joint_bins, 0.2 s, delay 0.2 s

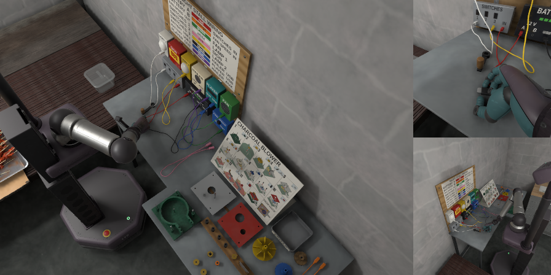R joints 69 76 34 128 -57 -19 -2, 374 21 -2, -4 53 -84, 98 16 6, 11, tips 18 29 106, 17 66 108, 6 43 74, -11 41 66, -21 39 60. Torso joints 754. Base. Camera 27 -1000 1634, 32 39 -87, 79 -61 1

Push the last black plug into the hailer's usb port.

122 123 126 129 133 126 124 32 128 128 128 128 128 128 128 128 128 129 128 128 128 128 128 128 128 128 128
